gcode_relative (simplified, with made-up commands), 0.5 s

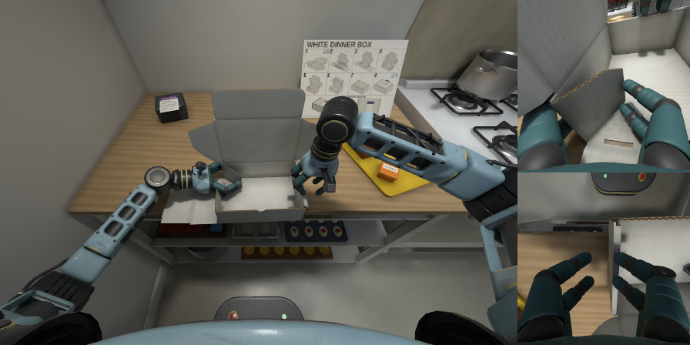R 418 -141 936, 1 2 -100, -3 100 2, 26, tips 18 -23 131, 19 20 129, -19 20 129, -19 -21 131. L 494 79 876, 27 -92 -28, -95 -22 -21, 46, tips 19 31 131, 19 -32 131, -19 -31 131, -19 30 131. Base. Head 0 52. Camera 123 1 1374, 62 0 -79, 0 -100 0

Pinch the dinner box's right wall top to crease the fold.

T1 G91 G1 X4.8 Y38.8 Z29.9 A0.0 B0.0 C0.0 S44.5
T1 M100 (thumb) 0.0 -7.4 0.0
T1 M100 (index) 0.0 12.4 1.0
T1 M100 (middle) 0.0 12.5 1.2
T1 M100 (ring) 0.0 -7.7 0.1
T2 G91 G1 X0.7 Y-0.7 Z-0.3 A0.0 B0.0 C0.0 S43.6
